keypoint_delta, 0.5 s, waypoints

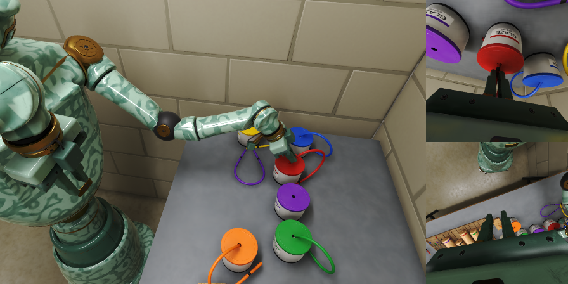R -245 407 284, 3 100 9, 27 -9 96, 18. L 269 695 589, 59 80 -8, 12 1 99, 6. Camera 805, 0 73 69, 100 0 0

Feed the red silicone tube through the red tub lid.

L508503499480512496482512508
